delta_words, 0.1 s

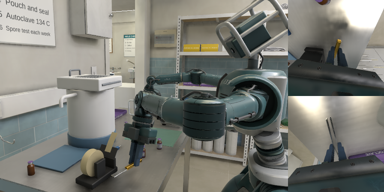R 3 340 1445, -23 97 10, -37 0 -93, 13. L -30 341 667, -18 96 -22, 79 1 -62, 11. Base. Camera 379, 0 17 99, 100 -1 0

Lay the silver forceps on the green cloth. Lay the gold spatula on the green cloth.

R right 15 up 41 near 21 cw 12 close 13 L right 14 up 40 away 34 ccw 2 close 10 B500500500
